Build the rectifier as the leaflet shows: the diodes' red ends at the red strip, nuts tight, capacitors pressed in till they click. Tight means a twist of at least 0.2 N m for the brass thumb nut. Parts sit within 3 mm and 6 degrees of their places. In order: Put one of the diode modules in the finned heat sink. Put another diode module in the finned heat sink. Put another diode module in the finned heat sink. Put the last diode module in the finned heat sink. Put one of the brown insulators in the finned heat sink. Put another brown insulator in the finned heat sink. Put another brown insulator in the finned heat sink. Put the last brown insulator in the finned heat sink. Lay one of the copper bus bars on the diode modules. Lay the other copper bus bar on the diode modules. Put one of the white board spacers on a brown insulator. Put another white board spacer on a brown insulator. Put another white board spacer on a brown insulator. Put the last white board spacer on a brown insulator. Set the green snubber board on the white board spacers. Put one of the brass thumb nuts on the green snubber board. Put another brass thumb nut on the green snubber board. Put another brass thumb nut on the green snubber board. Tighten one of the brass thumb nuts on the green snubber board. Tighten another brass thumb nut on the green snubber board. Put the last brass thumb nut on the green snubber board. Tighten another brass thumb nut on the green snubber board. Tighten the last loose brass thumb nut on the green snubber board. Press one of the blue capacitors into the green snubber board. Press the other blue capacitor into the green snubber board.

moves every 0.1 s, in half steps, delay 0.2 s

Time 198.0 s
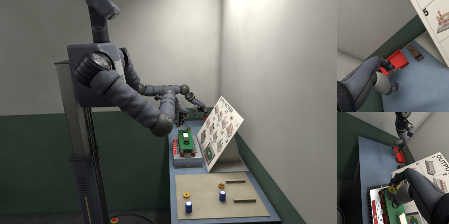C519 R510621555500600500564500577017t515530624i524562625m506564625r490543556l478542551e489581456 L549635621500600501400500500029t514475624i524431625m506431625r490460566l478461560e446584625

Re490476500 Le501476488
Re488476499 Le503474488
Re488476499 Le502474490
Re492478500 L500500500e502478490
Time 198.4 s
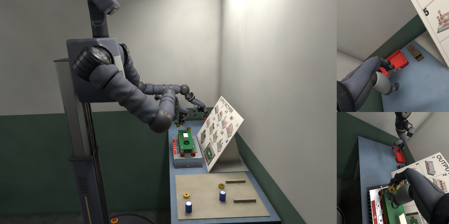C519 R511621555500600500564500577017t515530624i524562625m506564625r490543556l478542551e487577456 L549635621500600500400500500029t514475624i524431625m506431625r490460566l478461560e446579623

Re494482500 L500498500e500484492
R498498500 Le500488496
hold
hold
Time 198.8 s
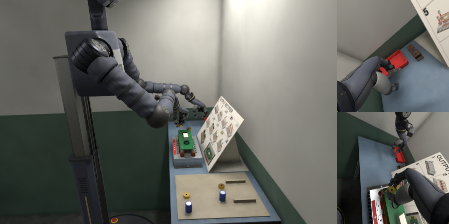C519 R511621555500600500564500577017t515530624i524562625m506564625r490543556l478542551e485572456 L549635621500600500400500500029t514475624i524431625m506431625r490460566l478461560e447574621

hold
hold
R502510500500500502500
R500520502502500502500
R498520502502500502500
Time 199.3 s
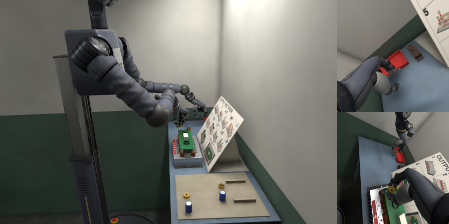C519 R510621555500600500564500577017t515530624i524562625m506564625r490543556l478542551e485572456 L549635621500600501400500500029t514475624i524431625m506431625r490460566l478461560e447574621

R500516500
R500512500
R500512500
R500510500
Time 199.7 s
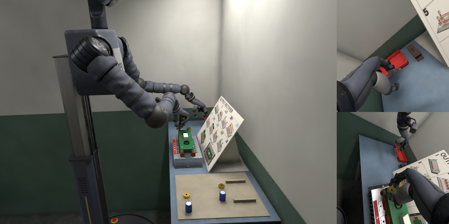C519 R510626556499600501564500577017t515530624i524562625m506564625r490543556l478542551e484573457 L549635621500600501400500500029t514475624i524431625m506431625r490460566l478461560e447574621

R500508500
hold
Rt500511497m500495498
Rt499509498
